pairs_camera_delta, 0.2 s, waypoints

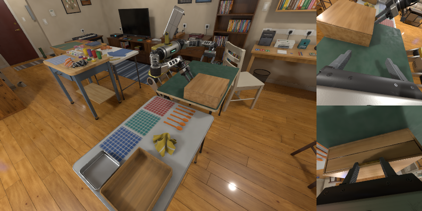R 302 -247 1233, 58 80 17, 58 -55 60, 60. L 504 -461 1385, -43 89 -13, -82 -33 47, 100. Base. Camera 728, -7 -77 -63

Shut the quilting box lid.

R: position x=+0 y=+0 z=+0 rotation rx=-0.3 ry=+0.0 rz=+0.0 grip=+40 | L: position x=+0 y=+0 z=+0 rotation rx=-0.2 ry=-0.4 rz=+0.6 | base forward=+0 left=+0 turn_left=+0.0
